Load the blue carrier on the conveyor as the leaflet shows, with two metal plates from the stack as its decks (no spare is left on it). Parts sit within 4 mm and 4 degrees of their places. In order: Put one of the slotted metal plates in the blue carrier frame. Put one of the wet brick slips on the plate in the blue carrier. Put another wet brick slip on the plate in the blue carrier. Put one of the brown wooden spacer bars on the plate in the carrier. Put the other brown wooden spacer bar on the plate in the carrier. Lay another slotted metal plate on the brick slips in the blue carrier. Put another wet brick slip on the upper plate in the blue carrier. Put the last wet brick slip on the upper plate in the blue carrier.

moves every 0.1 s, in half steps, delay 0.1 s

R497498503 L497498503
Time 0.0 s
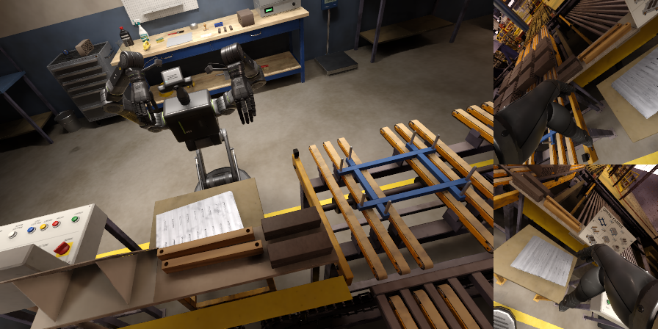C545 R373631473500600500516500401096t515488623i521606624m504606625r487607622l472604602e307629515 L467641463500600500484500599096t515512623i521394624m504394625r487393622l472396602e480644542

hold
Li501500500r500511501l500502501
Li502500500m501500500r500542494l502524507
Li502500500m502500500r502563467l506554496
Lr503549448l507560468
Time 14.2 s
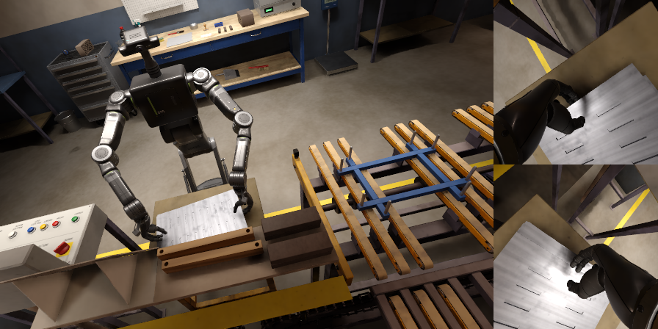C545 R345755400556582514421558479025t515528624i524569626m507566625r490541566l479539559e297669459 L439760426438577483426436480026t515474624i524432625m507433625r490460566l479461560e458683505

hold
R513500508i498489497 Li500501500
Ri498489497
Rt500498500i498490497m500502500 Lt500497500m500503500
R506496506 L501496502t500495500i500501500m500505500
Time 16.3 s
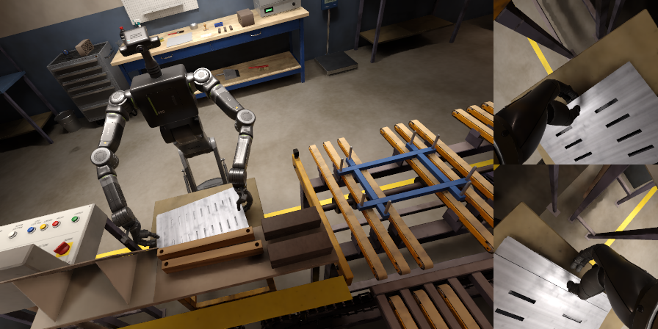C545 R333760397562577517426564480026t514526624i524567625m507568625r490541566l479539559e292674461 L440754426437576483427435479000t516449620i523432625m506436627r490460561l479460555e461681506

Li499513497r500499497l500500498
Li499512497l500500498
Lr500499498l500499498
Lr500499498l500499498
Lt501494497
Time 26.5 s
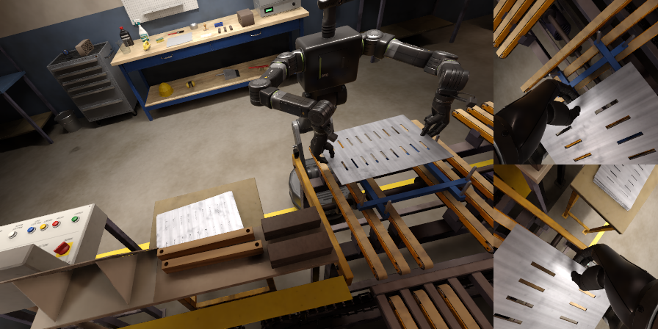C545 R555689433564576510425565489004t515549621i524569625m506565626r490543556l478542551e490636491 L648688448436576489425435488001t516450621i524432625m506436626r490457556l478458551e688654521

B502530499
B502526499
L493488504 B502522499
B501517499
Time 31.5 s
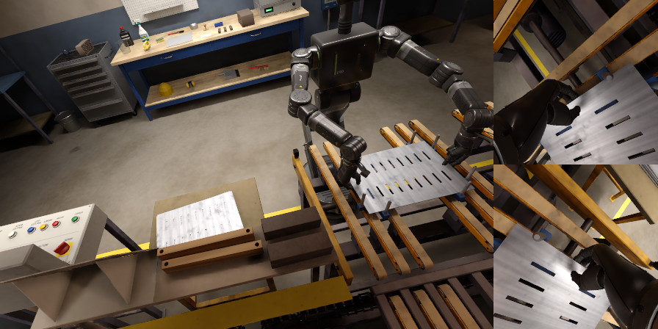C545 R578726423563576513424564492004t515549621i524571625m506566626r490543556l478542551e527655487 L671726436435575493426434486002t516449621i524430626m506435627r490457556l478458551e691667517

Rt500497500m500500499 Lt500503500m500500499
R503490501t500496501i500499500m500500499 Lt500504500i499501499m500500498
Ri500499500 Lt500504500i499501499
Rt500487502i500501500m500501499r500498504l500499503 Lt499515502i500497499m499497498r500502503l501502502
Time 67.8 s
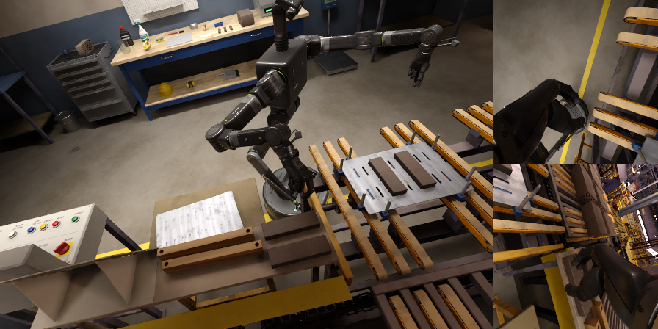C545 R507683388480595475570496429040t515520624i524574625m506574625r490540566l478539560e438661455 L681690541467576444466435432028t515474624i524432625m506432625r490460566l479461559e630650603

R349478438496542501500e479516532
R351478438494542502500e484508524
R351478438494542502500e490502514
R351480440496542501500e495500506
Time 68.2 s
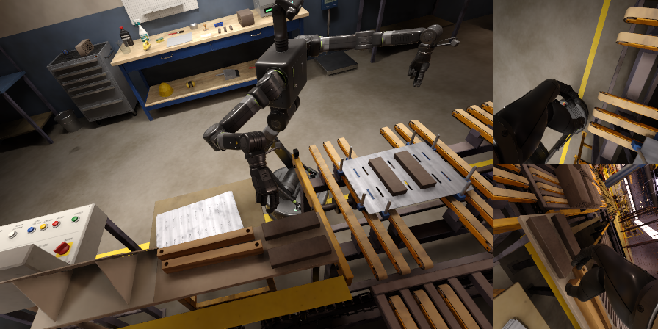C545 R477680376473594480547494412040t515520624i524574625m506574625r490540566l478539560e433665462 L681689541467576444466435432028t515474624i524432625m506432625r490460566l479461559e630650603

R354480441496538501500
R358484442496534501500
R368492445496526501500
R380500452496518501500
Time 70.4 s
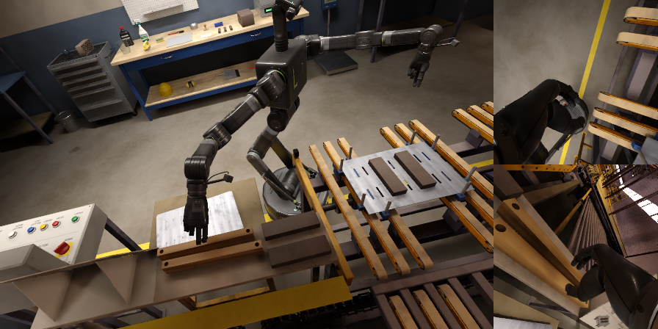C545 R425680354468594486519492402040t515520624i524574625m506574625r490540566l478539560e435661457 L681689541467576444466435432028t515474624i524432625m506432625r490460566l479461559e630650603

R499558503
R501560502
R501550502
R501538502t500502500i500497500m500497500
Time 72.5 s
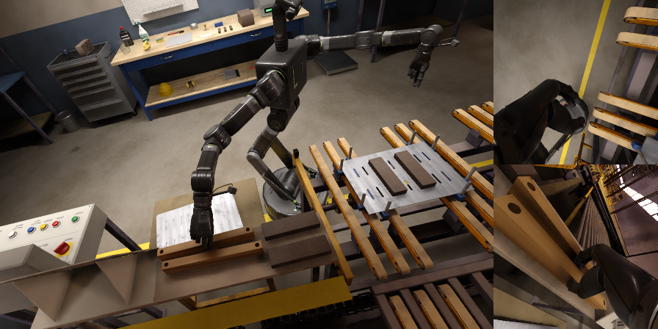C545 R425694354468594486518492402023t515527624i524565626m507565625r490540558l479540553e434665460 L681689541467576444466435432028t515474624i524432625m506432625r490460566l479461559e630650603

R503432501t502521493i498490497m499490496r499501499l500501498
R501430502
R501440502
R501454504r500501499
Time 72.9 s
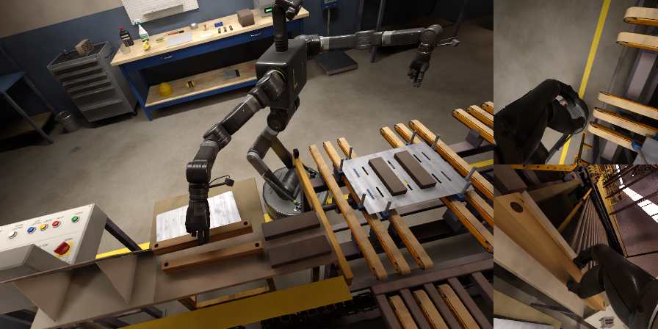C545 R425683354468594486519492402023t516527624i524565626m507565625r490541557l478541551e435662458 L681689541467576444466435432028t515474624i524432625m506432625r490460566l479461559e630650603

R501470504
hold
R503492501
hold
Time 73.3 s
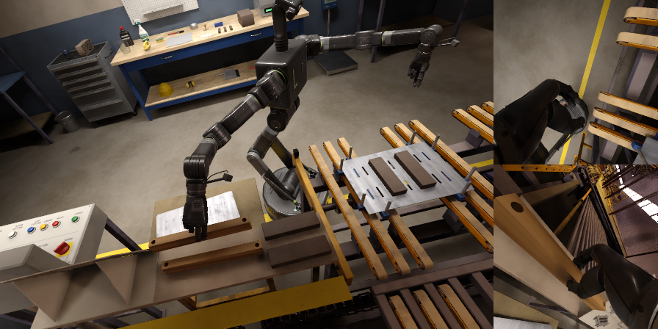C545 R425678354468594486519492402023t516527624i523565626m507565625r490542556l478541551e435660457 L681689541467576444466435432028t515474624i524432625m506432625r490460566l479461559e630650603

hold
R513496507500498500500
R529496514500494500500
R555498523500490500500
R581500531500486500500
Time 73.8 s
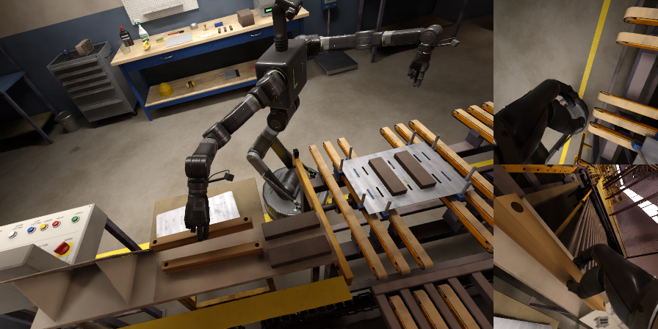C545 R428678355468594485521492403023t516527624i523565626m507565625r490542556l478541551e434661459 L681689541467576444466435432028t515474624i524432625m506432625r490460566l479461559e630650603

R609502541500480500500e491528524
R631502551500474500500
R641504554500472500500
R643504556500472500500
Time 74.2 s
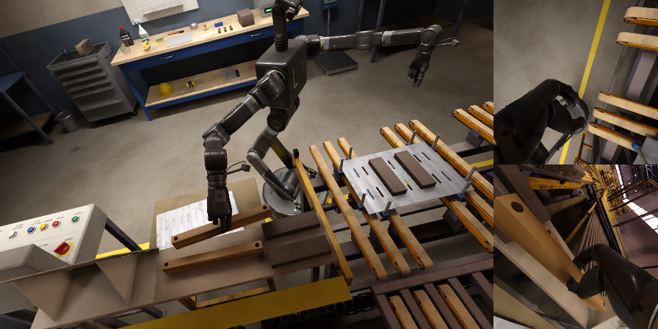C545 R446679362469593481532491406023t516527624i523565626m506565625r490542556l478541551e433665462 L681689541467576444466435432028t515474624i524432625m506432625r490460566l479461559e630650603

R643504554500472500500e504508499
R643504554501472497500e509504489
R644504551501472497500e513498481
R645504553502472499500e517490474
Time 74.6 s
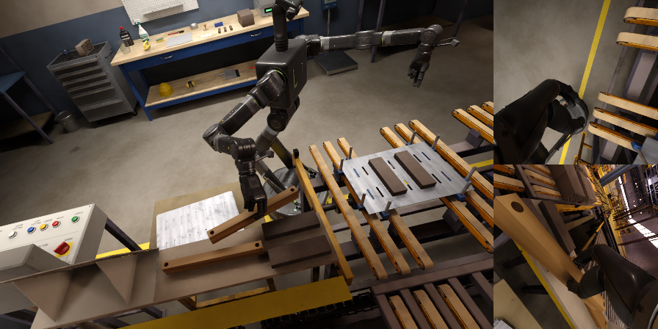C545 R475681372473593475550491414023t516527624i523565626m506565625r490542556l478541551e433666463 L681689541467576444466435432028t515474624i524432625m506432625r490460566l479461559e630650603

R645502553500472500500e523482466
R643504556500472500500e527476460
R641504554500474500500e534470454
R643504554500472500500e544466446
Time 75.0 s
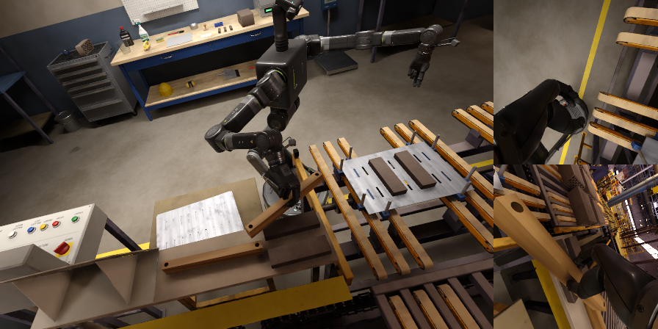C545 R503683381478593471565492424023t516527624i523565626m506565625r490542556l478541551e437663457 L681690541467576444466435432028t515474624i524432625m506432625r490460566l479461559e630650603

R643504554500472500500
R643504554499472498500
R641504556499472498500
R639504555499472498500
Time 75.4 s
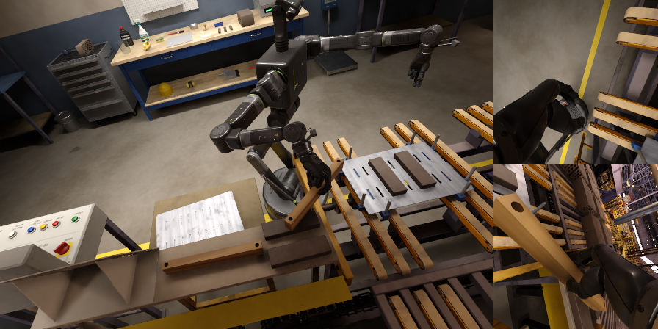C545 R531684391483593467578492438023t516527624i523565626m506565625r490542556l478541551e447655446 L681690541467576444466435432028t515474624i524432625m506432625r490460566l479461559e630650603

R641504556500472500500
R643502554500472500500
R643502554500472500500e610438457
R641504554499472498500e615442466
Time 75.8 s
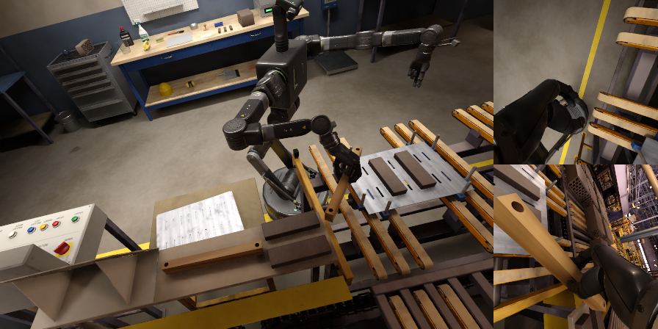C545 R563686403490593465589492456023t516527624i523565626m506565625r490542556l478541551e470641433 L681690541467576444466435432028t515474624i524432625m506432625r490460566l479461559e630650603

R638500553499474498500e618446476
R638502553499474498500e627456485
R640502553499472498500e630464495
R641502554499472498500t501520494i499490497r500501499l500501500
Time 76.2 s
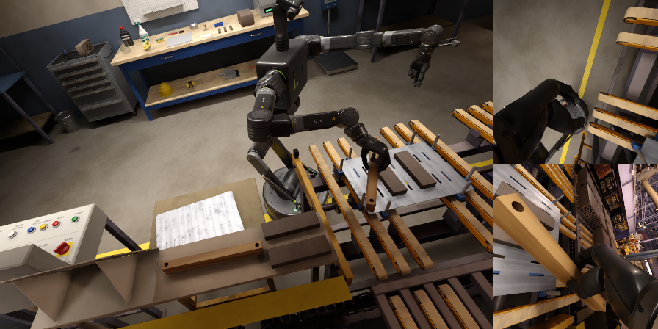C545 R587688411496593464595492470023t516527624i523565626m506565625r490542556l478541551e488633429 L681690541467576444466435432028t515474624i524432625m506432625r490460566l479461559e630650603

R640502553499472498500
R642500552499472498500
R640500553499472498500e632496532
R642500552499472498500e631500543
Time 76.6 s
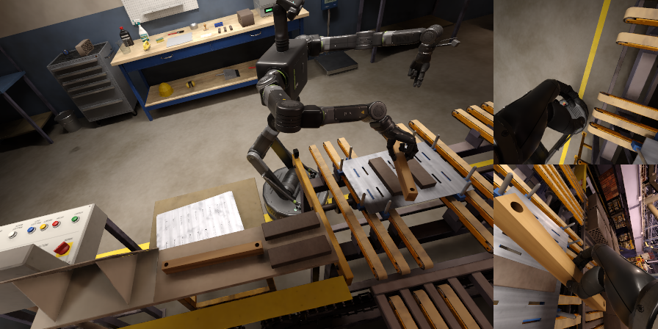C545 R615690422503593464599493489023t516527624i524565626m507565625r490543556l478542551e513629431 L681690541467576444466435432028t515474624i524432625m506432625r490460566l479461559e630650603

R641500550499472498500
R639500551499472498500
R636502547497474499500
R623504543497476497500
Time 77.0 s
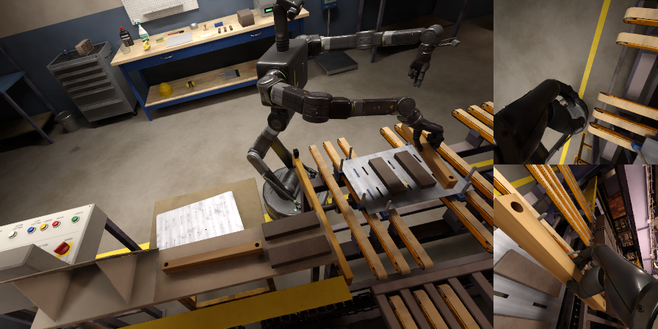C545 R644691432509593465599493508023t516527624i524565626m507565625r490543556l478542551e538632441 L682690541467576444466435432028t515474624i524432625m506432625r490460566l479461559e630650604

R580514527499484496500
R535522512
R503520497499498498500
R496510495
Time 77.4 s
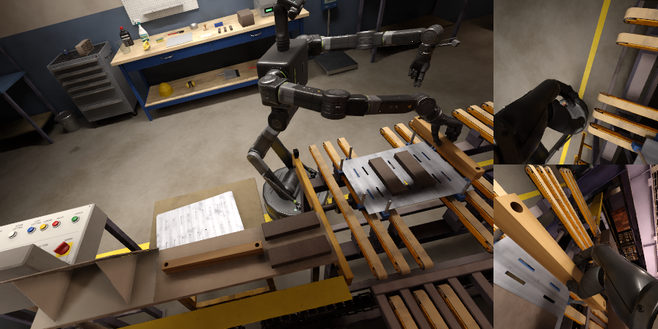C545 R662695439513593466598493519023t516527624i524565626m507565625r490543556l478542551e554640452 L682690542466576444466435432028t515474624i524432625m506432625r490460566l479461559e630650604

R494502495
hold
hold
hold
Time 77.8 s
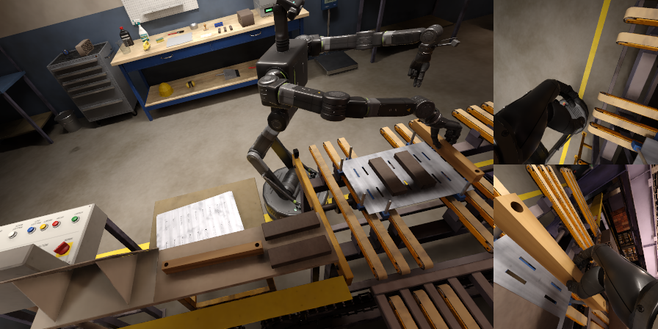C545 R662697438514593466598493519023t516527624i524565626m507565625r490543556l478542551e554641452 L681690541467576444466435432028t515474624i524432625m506432625r490460566l479461559e630650604

hold
hold
hold
R492494500t500520494i499490497m499489495
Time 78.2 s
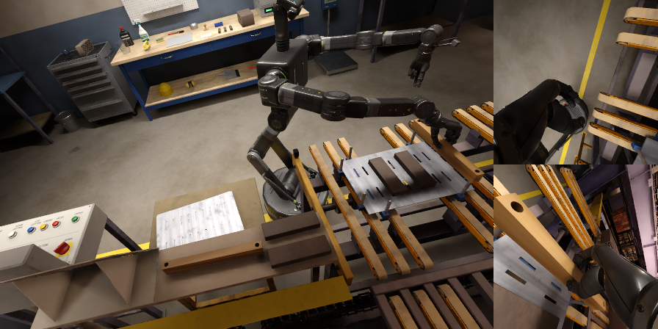C545 R662697438514593466598493519023t516527624i524565626m507565625r490543556l478542551e554641452 L682690542467576444466435432028t515474624i524432625m506432625r490460566l479461559e630650604

hold
hold
hold
R496500499
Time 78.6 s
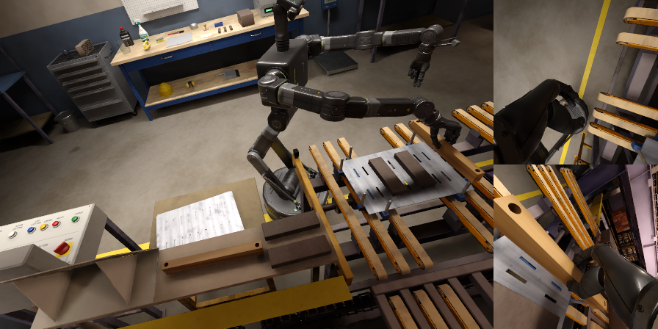C545 R661697438514593466598493520023t515527624i524565625m506565625r490543556l478542551e554641452 L682690542467576444466435432028t515474624i524432625m506432625r490460566l479461559e630650604

R495504497
R495510497
R495514497
R496518499e504508505
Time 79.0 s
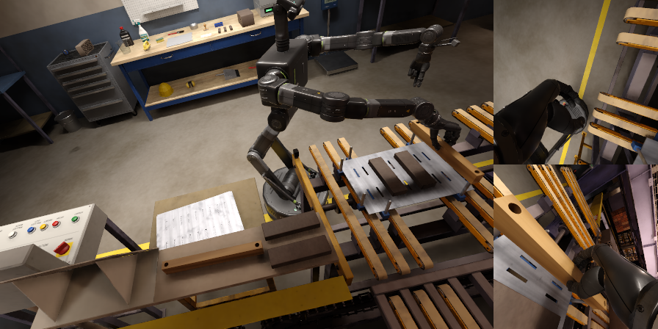C545 R661699437514593466598493519023t515527624i524565625m506565625r490543556l478542551e554642452 L682690542467576444466435432028t515474624i524432625m506432625r490460566l479461559e630650604

R496516501
R497508503
hold
hold
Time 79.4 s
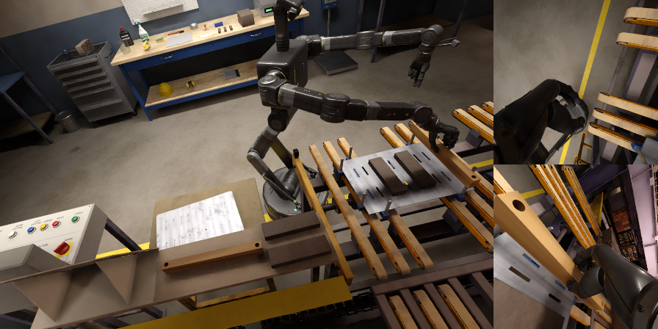C545 R661702437514593466598493519023t515527624i524565625m506565625r490543556l478542551e554643452 L682690542467576444466435432028t515474624i524432625m506432625r490460566l479461559e630650604

R496490501
R496482501
R496472501
R494466502
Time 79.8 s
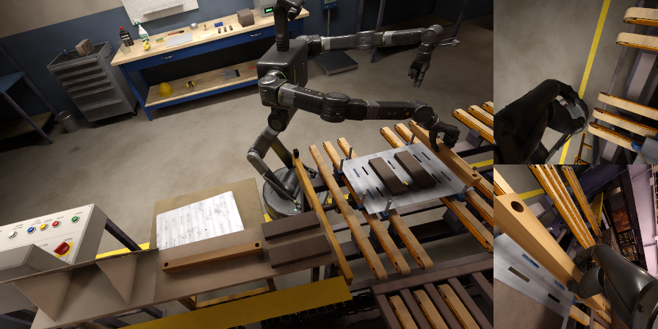C545 R661701437514593466598493519023t515527624i524565625m506565625r490543556l478542551e554643452 L682690542467576444466435432028t515474624i524432625m506432625r490460566l479461559e630650604

R494468502
R496474501
hold
hold
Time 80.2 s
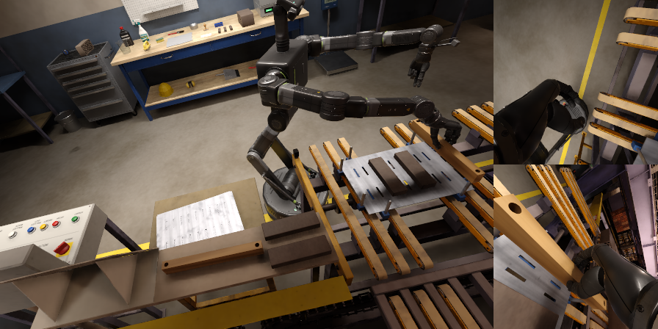C545 R661696437514593466598493519023t515527624i524565625m506565625r490543556l478542551e553640451 L682690542467576444466435432028t515474624i524432625m506432625r490460566l479461559e630650604

Rt502521494m499490496
hold
hold
R499502503502502499500
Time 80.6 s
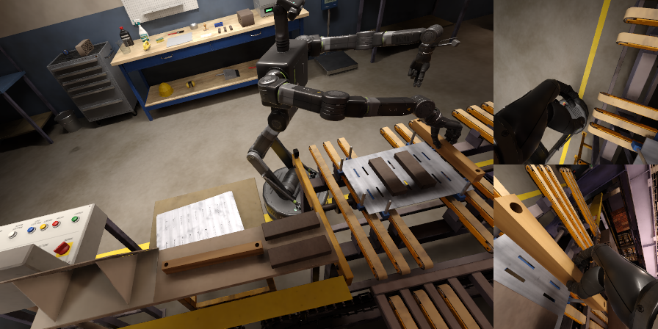C545 R661696437514593466598493519023t516527624i524565625m505565625r490543556l478542551e553640451 L682690542467576444466435432028t515474624i524432625m506432625r490460566l479461559e630650604

R501510504503504501500
R501518504
R499522503501502502500
R498522501
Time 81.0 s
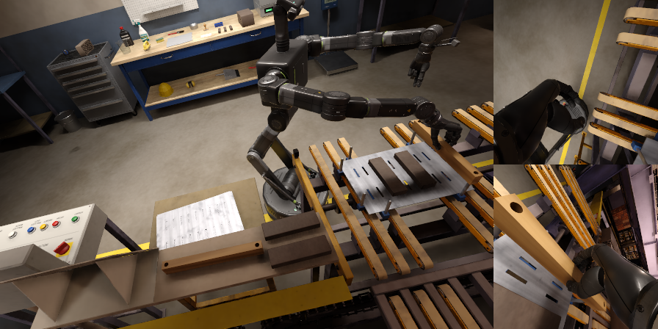C545 R661699437512594467598493518023t516527624i524565625m505565625r490543556l478542551e555642453 L682690542467576444466435432028t515474624i524432625m506432625r490460566l479461559e630650604

R499516503
R497508503
hold
hold
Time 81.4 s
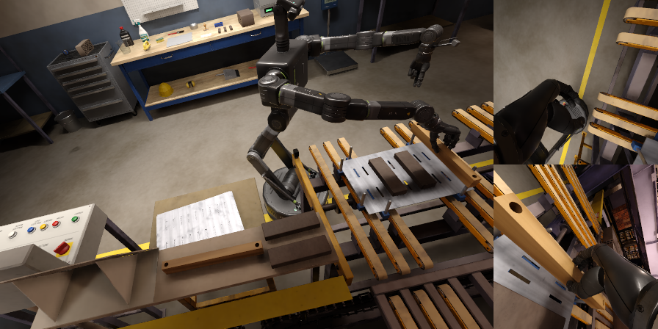C545 R662702438512594467598494517023t515527624i524564625m505565625r490543556l478542551e555644453 L682690541467576444466435432028t515474624i524432625m506432625r490460566l479461559e630650604

R496496501
hold
R496502501
R497510503497500499500
R497526503496500499500
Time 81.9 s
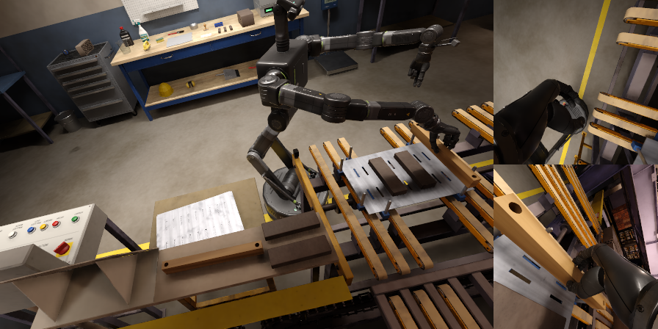C545 R662703437512594467598493517023t515527624i524564625m505565625r490543556l478542551e555644453 L682690542467576444466435432028t515474624i524432625m506432625r490460566l479461559e630650604

R497542503496500499500e510516512
R496552501
R496554501
R496548501
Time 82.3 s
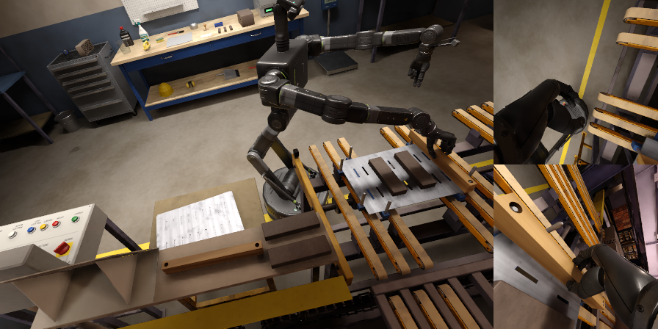C545 R661714438512593465598494518023t515527624i524564625m505565625r490543556l478542551e557649455 L682690542467576444466435432028t515474624i524432625m506432625r490460566l479461559e630650604

R497534503
R496518501t500511497i499496499m500495498
Rt501500500i500500501m500499500
R496498501t500499500i500501500m500501500
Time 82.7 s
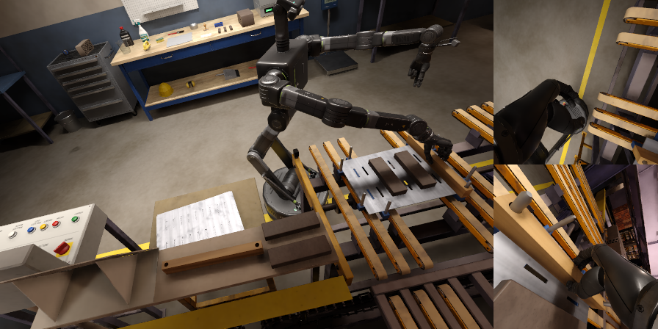C545 R662719438512593465598494518024t515526624i524565625m505565625r490543556l478542551e557652456 L682690542467576444466435432028t515474624i524432625m506432625r490460566l479461559e630650604

Rt500499500i500502500m500502500
Rt500499500m500502500
Rt500498500i500503500m500503500
Rt500492500i500509500m500508500r500499504l500498503
Rt500493500l500499503
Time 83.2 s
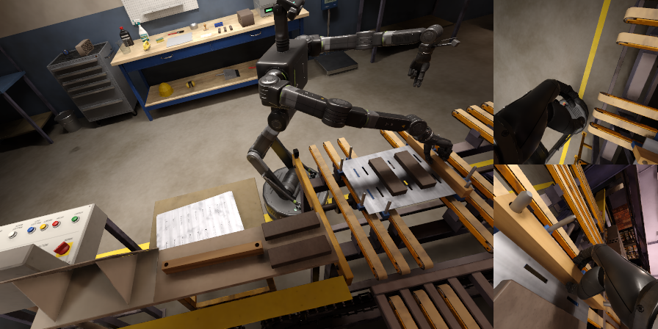C545 R662719438512593465598494518031t515523625i524568626m505569625r490543556l478542551e557652456 L682690542467576444466435432028t515474624i524432625m506432625r490460566l479461559e630650604

Rt500496500m501505500r500498507l500499503
Rm501502500l501498504
Rr500500503
Rr500500502l501499503
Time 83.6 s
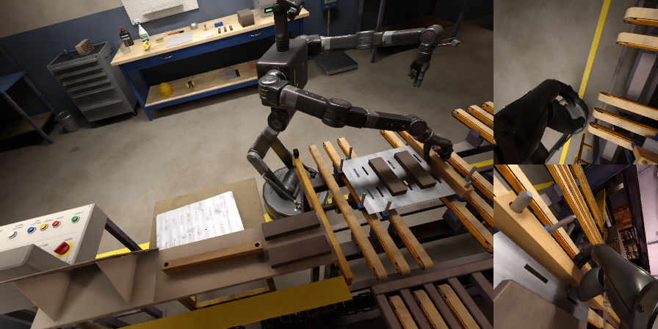C545 R662719438512593465598494518043t515518625i524576626m506575625r490541563l478539556e557652456 L682690542467576444466435432028t515474624i524432625m506432625r490460566l479461559e630650604

Rr500500502
Rl500500502
Rr500500501
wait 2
R496484501
R496468501
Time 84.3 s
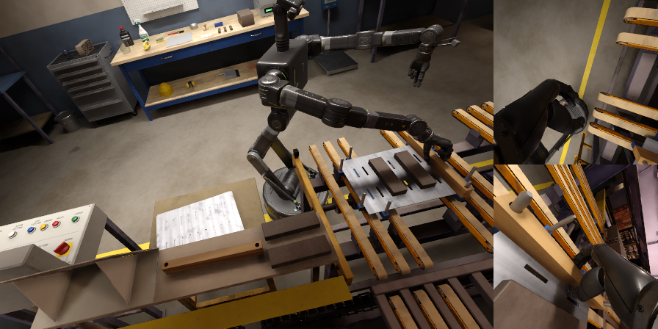C545 R662719438512593465598494518043t515518625i524576626m506576625r490541566l478539559e557652456 L682690542467576444466435432028t515474624i524432625m506432625r490460566l479461559e630650604

R496438501
R492416500
R481402493500504500500e481438479
R460408487500508500500
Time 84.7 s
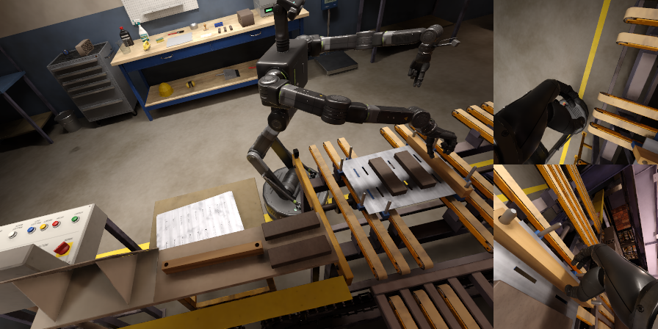C545 R661707438513593465598493517043t515518625i524576626m506576625r490541566l478539559e556647454 L682690542467576444466435432028t515474624i524432625m506432625r490460566l479461559e630650604

R424430471500516500500
R388456456500524500500
R363472442502530499500
R351480438502532499500e380464439
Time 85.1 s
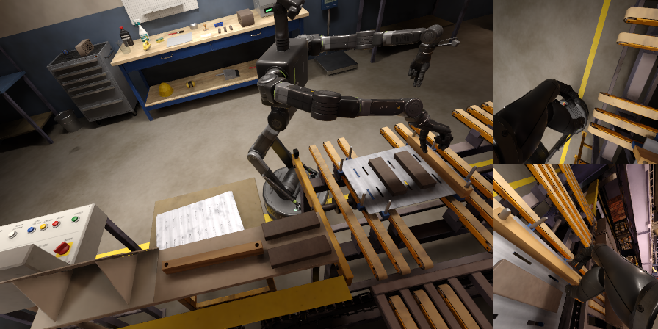C545 R646694431509593463600493506043t515518625i524576626m506576625r490541566l478539559e543634444 L682690542466576444466435432028t515474624i524432625m506432625r490460566l479461559e630650604

R346484437502534499500
R347486439501534502500
R351484440501534502500
R351486438501534502500
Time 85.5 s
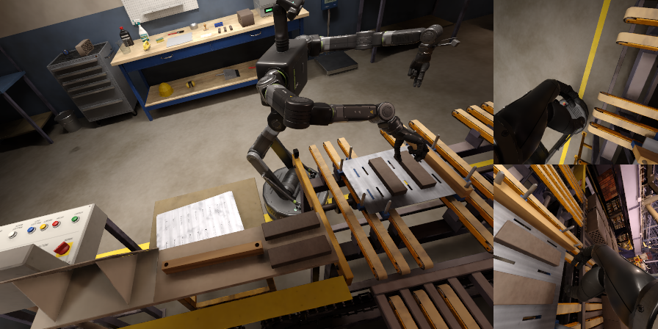C545 R613691417500593463598492481043t515518625i524576626m506576625r490541566l478539559e512629431 L681689541467576444466435432028t515474624i524432625m506432625r490460566l479461559e630650604

R348484436501534502500e367512485
R346484437501534502500e369516495
R347484439501532502500e373528504
R349486438501532502500e372540513
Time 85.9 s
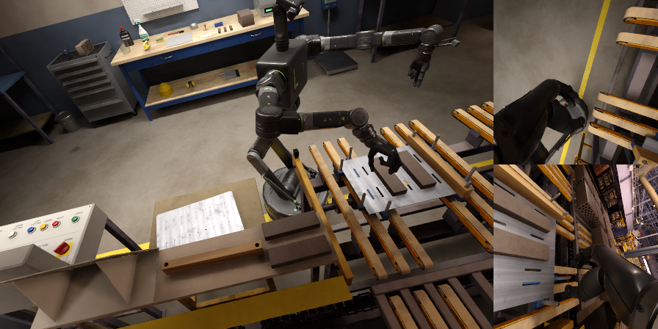C545 R587688407493593464592492462043t515518625i524576626m506576625r490541566l478539559e492631429 L681690541467576444466435432028t515474624i524432625m506432625r490460566l479461559e630650603

R351484438501534502500
R351484438500534500500
R351484438500534500500
R348484436501534502500
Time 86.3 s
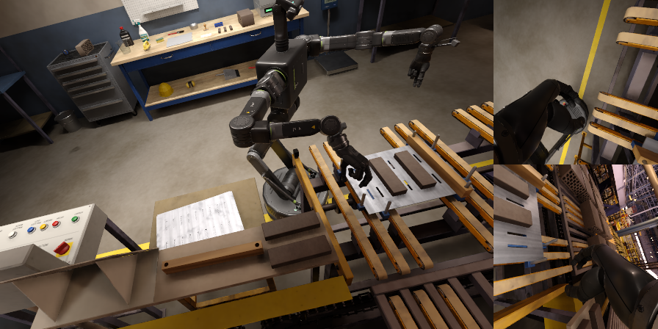C545 R557686394487593466582491443043t515518625i524576626m506576625r490541566l478539559e468641433 L681690541467576444466435432028t515474624i524432625m506432625r490460566l479461559e630650603

R348482436501534502500
R349482438501532502500e431560547
R349482438501532502500e443558545
R351482438501534502500e454550542
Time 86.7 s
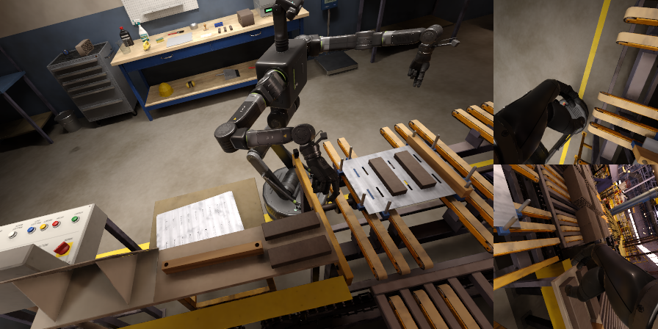C545 R528683382480593471567492426043t515518625i524576626m506576625r490541566l478539559e451652442 L681690541467576444466435432028t515474624i524432625m506432625r490460566l479461559e630650603

R351484438500534500500e463536537
R349482438498534501500e470530532
R351484440499532503500e477522526
R349482440499534503500e486516517
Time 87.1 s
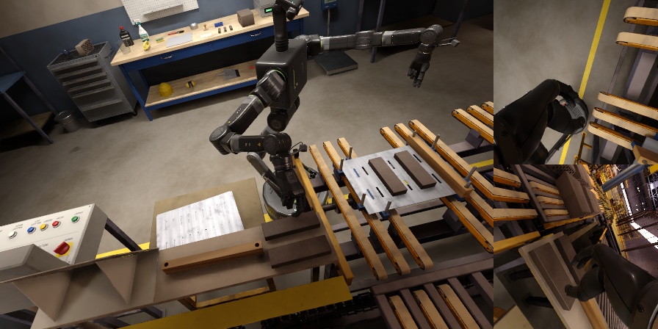C545 R498680369474594476548492413043t515518625i524576626m506576625r490541566l478539559e443661450 L681690541467576444466435432028t515474624i524432625m506432625r490460566l479461559e630650603

R351482440500534500500
R351482438500532500500
R355484438498530501500
R363486442498526501500e509490489
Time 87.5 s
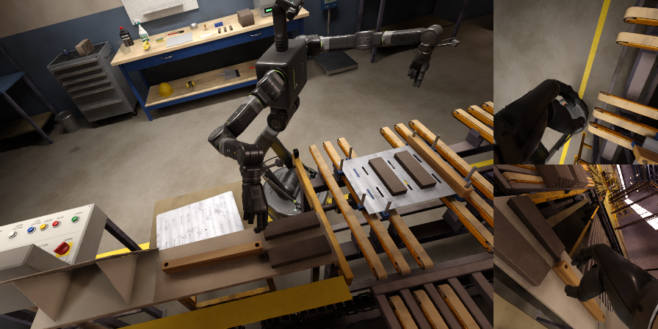C545 R469677357470594484528492404043t515518625i524576626m506576625r490541566l478539559e441663452 L681690541467576444466435432028t515474624i524432625m506432625r490460566l479461559e630650603

R372492446499520503500
R386500452498512501500
R399506458
R409508464
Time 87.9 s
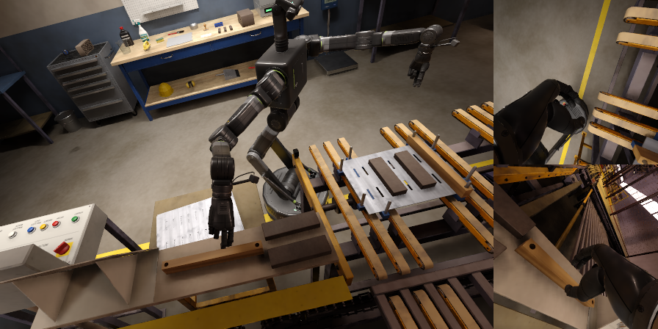C545 R441678346468594488516493402043t515518625i524576626m506576625r490541566l478539559e444659449 L681689541467576444466435432028t515474624i524432625m506432625r490460566l479461559e630650603

R435506474497500503500
R461502483
R482498491
hold
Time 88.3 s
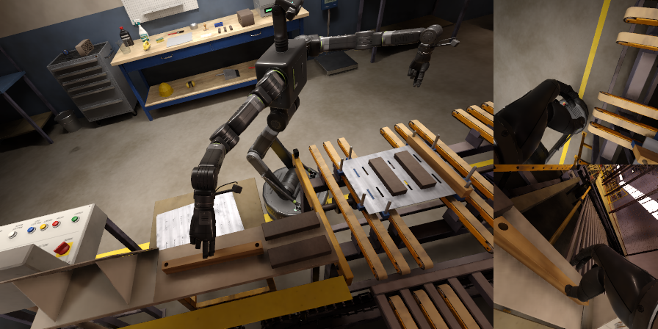C545 R432679342468594487516492402043t515518625i524576626m506576625r490541566l478539559e445656447 L681689541467576444466435432028t515474624i524432625m506432625r490460566l479461559e630650603

hold
hold
hold
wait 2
R505496503
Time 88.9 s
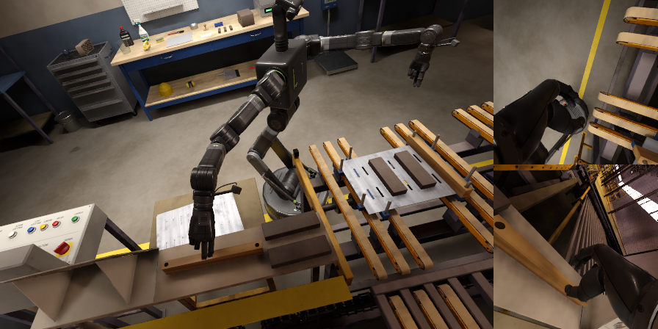C545 R431679342467593487516492402043t515518625i524576626m506576625r490541566l478539559e446656446 L681689541467576444466435432028t515474624i524432625m506432625r490460566l479461559e630650603

R506496505
hold
R501498504
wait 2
R500518500
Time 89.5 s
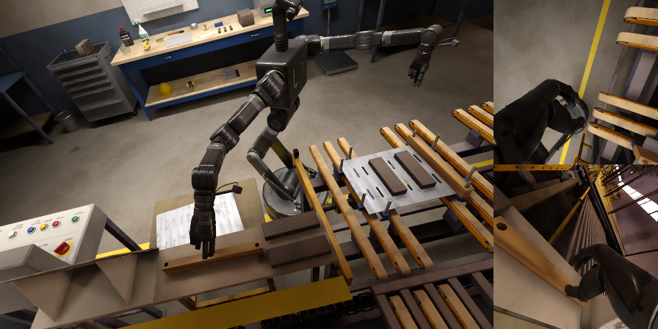C545 R432679342467593487516492402043t515518625i524576626m506576625r490541566l478539559e446656447 L681689541467576444466435432028t515474624i524432625m506432625r490460566l479461559e630650603

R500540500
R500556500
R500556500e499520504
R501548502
